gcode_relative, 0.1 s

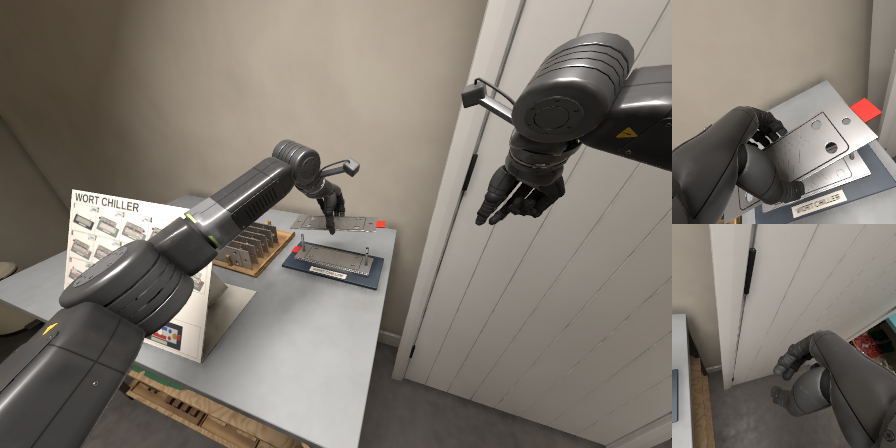R 561 -266 274, 15 19 -97, 52 -85 -8, 14, tips 15 32 124, 23 61 126, 6 62 126, -10 40 66, -22 40 59. L 727 6 163, -3 -18 -98, -97 25 -2, 65, tips 14 -8 125, 21 -88 126, 4 -88 125, -13 -88 122, -28 -85 109. Base. Head 1 18. Camera 210 0 475, 85 1 -53, 1 -100 0

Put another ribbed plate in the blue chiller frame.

T1 G91 G1 X-5.4 Y-13.5 Z-3.6 A-2.8 B2.2 C0.9 S14.1
T2 G91 G1 X1.3 Y0.0 Z-12.1 A1.4 B-0.5 C-1.2 S50.3
